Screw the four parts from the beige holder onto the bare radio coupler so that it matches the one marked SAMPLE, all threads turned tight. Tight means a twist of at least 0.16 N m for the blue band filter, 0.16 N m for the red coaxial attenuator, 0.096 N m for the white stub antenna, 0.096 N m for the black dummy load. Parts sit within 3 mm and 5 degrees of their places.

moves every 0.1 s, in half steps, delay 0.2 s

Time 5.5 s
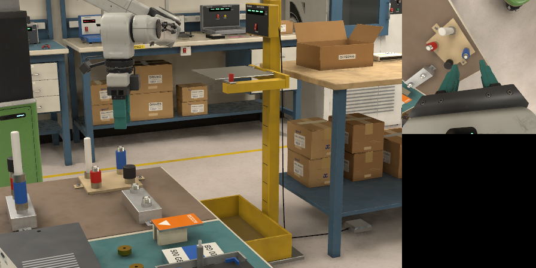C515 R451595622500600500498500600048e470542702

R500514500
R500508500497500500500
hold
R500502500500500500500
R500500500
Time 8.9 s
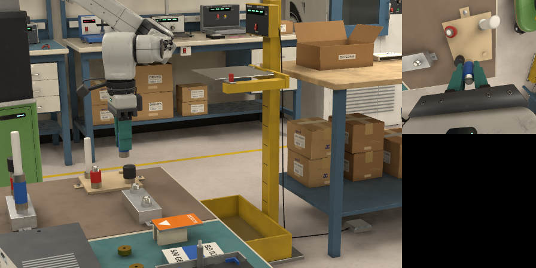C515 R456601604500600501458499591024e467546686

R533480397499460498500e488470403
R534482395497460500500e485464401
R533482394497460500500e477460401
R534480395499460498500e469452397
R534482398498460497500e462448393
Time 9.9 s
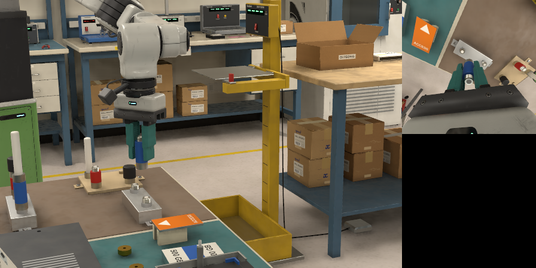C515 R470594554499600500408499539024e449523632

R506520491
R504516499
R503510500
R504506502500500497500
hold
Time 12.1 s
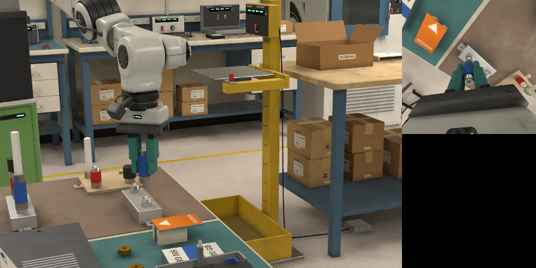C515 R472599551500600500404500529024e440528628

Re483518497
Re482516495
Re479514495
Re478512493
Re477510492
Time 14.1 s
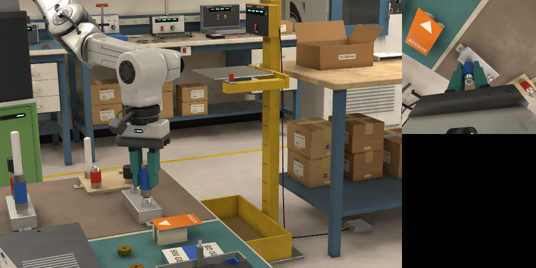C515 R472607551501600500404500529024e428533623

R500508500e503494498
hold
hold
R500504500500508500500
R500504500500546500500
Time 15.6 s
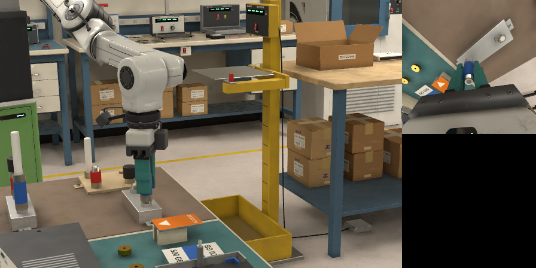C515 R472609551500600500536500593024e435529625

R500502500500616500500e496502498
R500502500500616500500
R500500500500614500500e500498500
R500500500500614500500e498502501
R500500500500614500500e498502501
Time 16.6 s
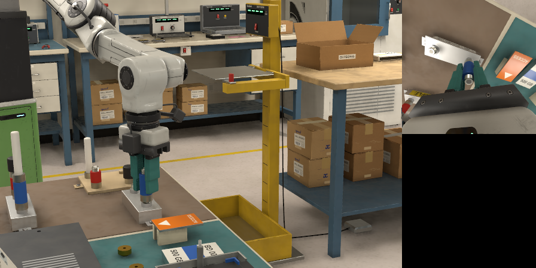C515 R472609551500600500565500424024e434529625

R500500500500614500500e508494504
R501500502500614500500e498504501
R500500500500606500510
R500500500500568500509e502498503
R500500500500528500500
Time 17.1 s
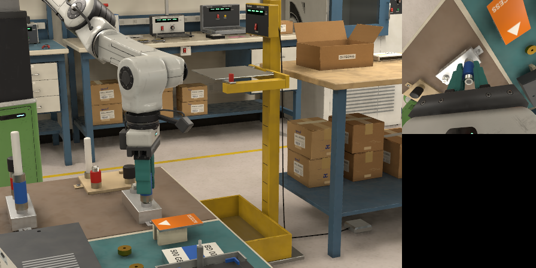C515 R472609551500600500460500408024e436528625

hold
hold
hold
hold
hold
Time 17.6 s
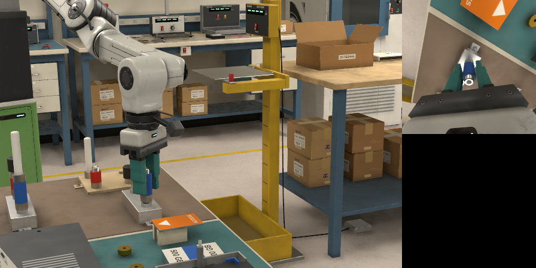C515 R472609551500600500449500414033e436528625

R500498500500454500500
R500498500500408500500
R498500501500388500500
R500500503500388500500
R498500501500388500500
R500500500500388500500
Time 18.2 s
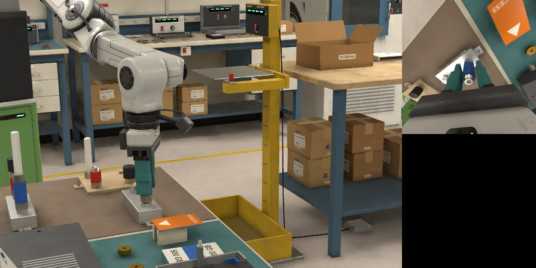C515 R472609551500600500520500402033e433531625

R500498500500388500500
R500498500500388500500
R500500500500388500500
R500498500500388500500e494494492
R500498500500388500500e493494490
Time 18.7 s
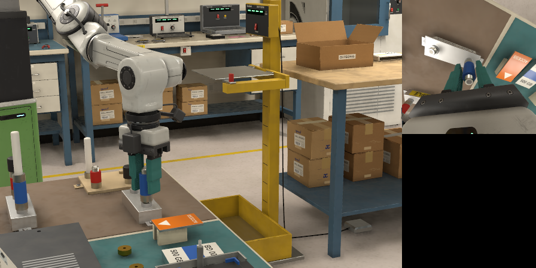C515 R472609551500600500590500456033e430532624

R500498500500388500500
R500500500500388500500
R498500501501388502500e490496492
R500500500501386502500
R500498500500386500500
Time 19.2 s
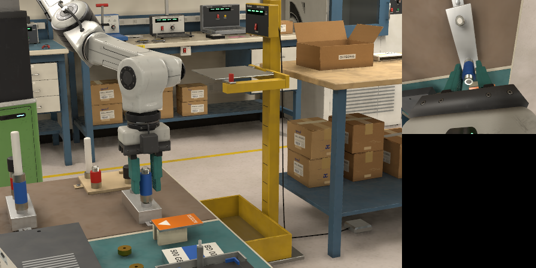C515 R472609551500600500584500554033e428531622

R501498502500388500500
R498500501500388500500
R500498500500388500500
R497498500500388500500
R500500500500388500500
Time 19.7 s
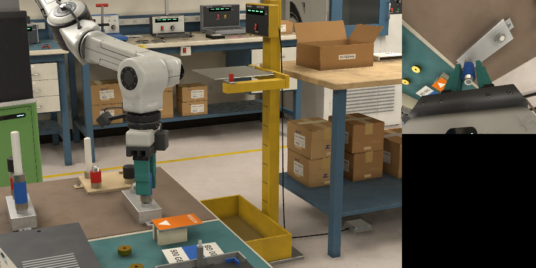C515 R472609551500600500497500600033e425531621

R501500502500388500500
R500500500500388500500
R500498500500388500500e497488492
R500498500500388500500
R499498498500388500467
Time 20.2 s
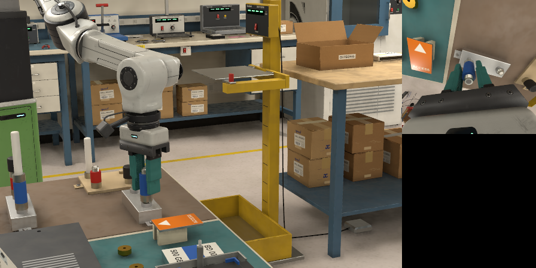C515 R472610551500600500413500550033e424530620

R498500501500388500500
R500498500500402500500
R498500501500478500500
R500500500500562500500
R500500500500606500500e504500502
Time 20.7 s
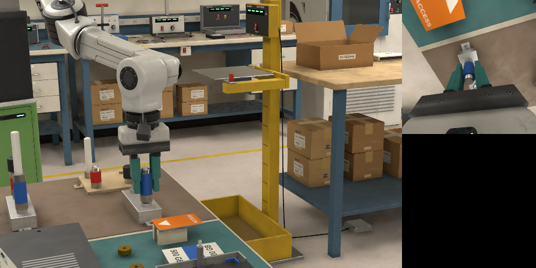C515 R472609551500600500408500462025e424529619

R500500500500616500500
R500500500500616500500
R500500500500614500500
R500500500500614500500
R500500500500616500500
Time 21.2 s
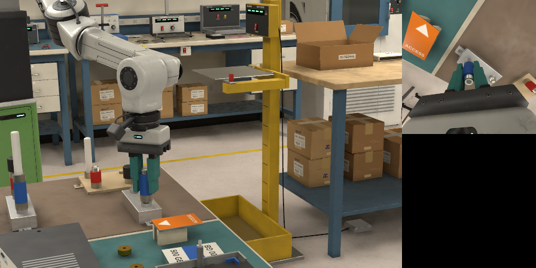C515 R472609551500600500415500553024e425530620

R500500500500616500500e500502503
R500500500500614500500
R500500500500614500500
R500500500500614500500
R500500500500614500500
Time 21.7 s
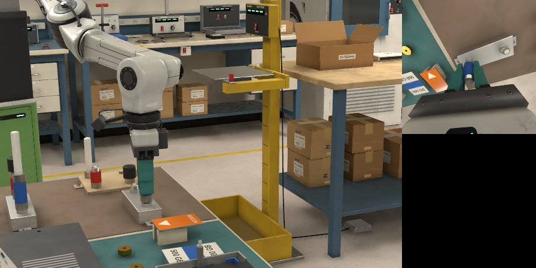C515 R472609551500600500513500599024e427530621

R500500500500614500500
R500500500500614500500
R500500500500616500500
R500500500500616500500e501502502
R500500500500614500500
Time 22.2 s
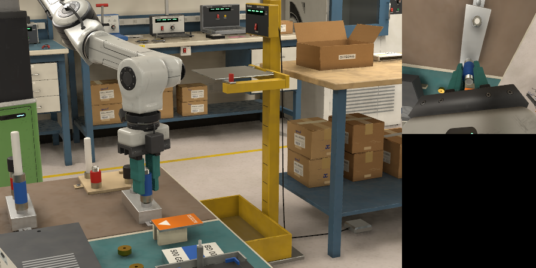C515 R472609551500600500588500548024e430531623

R500500500500614500500
R500500500500614500500
R500500500500614500500
R500500500500614500500
R500500500500616500500e516490506
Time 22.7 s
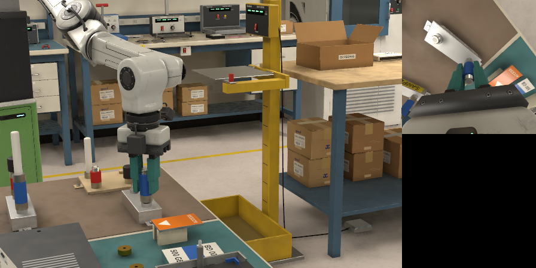C515 R472610551500600500580500440024e432531624

R500500500500616500500
R500500500500614500500
R500500500500614500500
R500500500500614500500
R500500500500608500510
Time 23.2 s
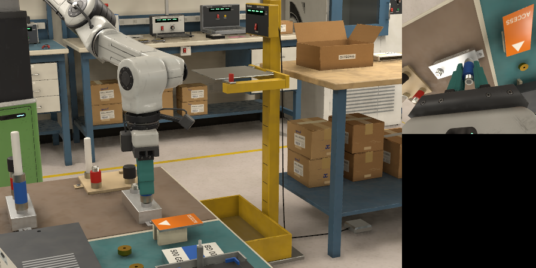C515 R472610551500600500499500400024e438526626

R500500500500568500509e503496500
R500500500500526500500
hold
hold
hold
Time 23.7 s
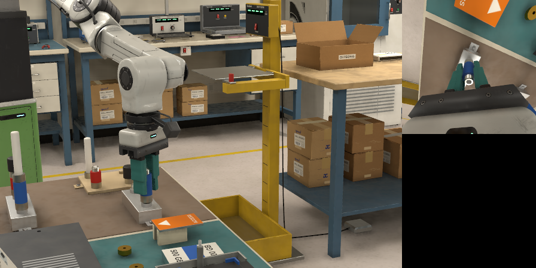C515 R472610551500600500441500420033e439525626

hold
hold
R500500500500482500500
R500500500500462500500e496504498
R498500501500454500500
R500498500500454500500e475520493
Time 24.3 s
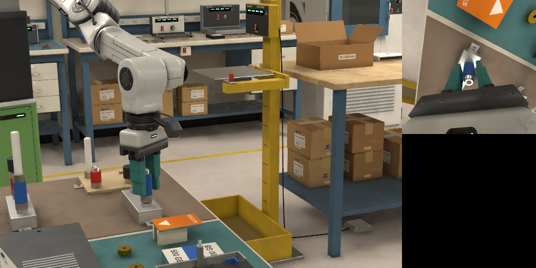C515 R472610551500600500452500412033e438526626

R501498502500448500500
R498500501500424500500
R500498500500400500500
R498500501500388500500e484506491
R498498501500386500500e479508488
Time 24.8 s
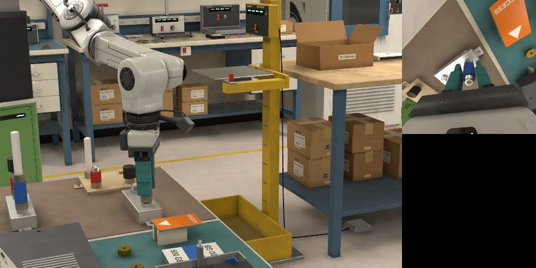C515 R472610551500600500513500401033e433530624

R498500501500386500500e483504490
R500498500500386500500
R500498500500386500500e491500491
R501498502502386499500
R500500500500386500500
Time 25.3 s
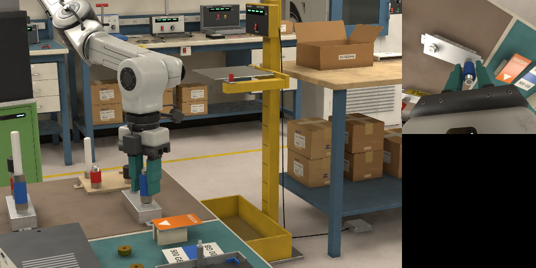C515 R472610551500600500592500461033e428531623

R499498498500386500500
R500500500500386500500
R500498500500386500500
R498500501500386500500
R500498500500386500500
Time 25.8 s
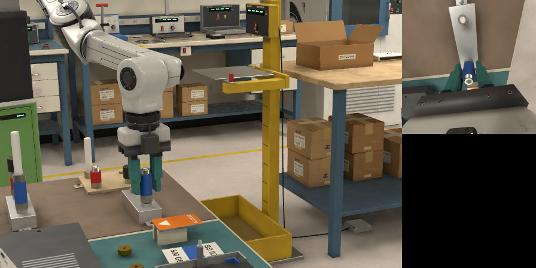C515 R472610551500600500581500559033e427531622

R500500500500386500500e493494493
R500500500500386500500
R498498501500386500500
R501498502500386500500
R500500500500386500500
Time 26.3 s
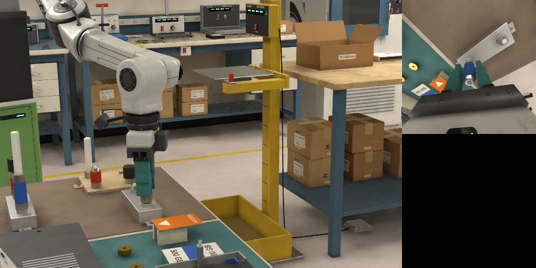C515 R472610551500600500490500599033e425530620

R500500500500386500500
R500498500500386500500e494490495
R500498500500386500500
R500498500500386500500
R500500500500386500467
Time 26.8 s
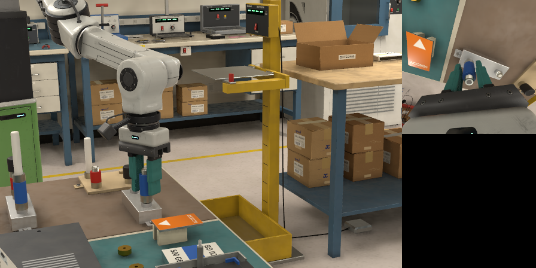C515 R472610551500600500409500542033e425528619

R498500501500386500500
R498500501500408500500
R500500500499488498500
R500498500499568498500e495500496
R500498500500608500500
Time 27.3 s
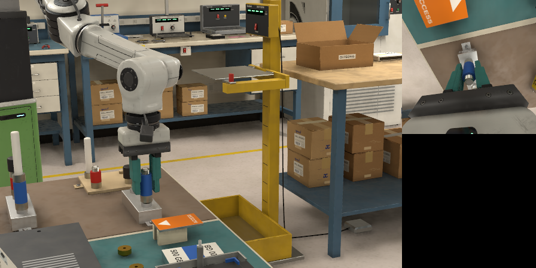C515 R472610551500600500403500477024e424528619

R500498500500616500500
R500498500500616500500e497506500
R500498500500614500500
R500498500500614500500
R500498500500614500500
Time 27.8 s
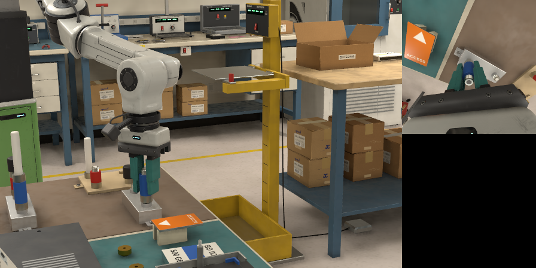C515 R472610551500600500431500572024e424529619

R500498500500614500500
R500498500500616500500
R500498500500616500500e501500502
R500498500500614500500
R500498500500614500500
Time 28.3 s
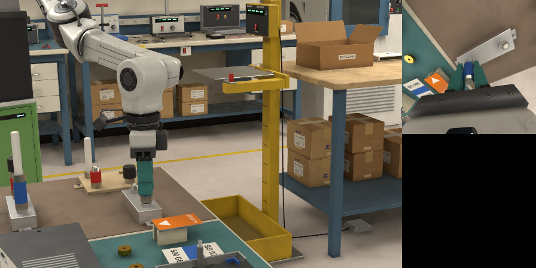C515 R472610551500600500528500596024e426530621

R500500500500614500500
R500500500500614500500
R500500500500614500500
R500500500500616500500
R500500500500616500500e507498503
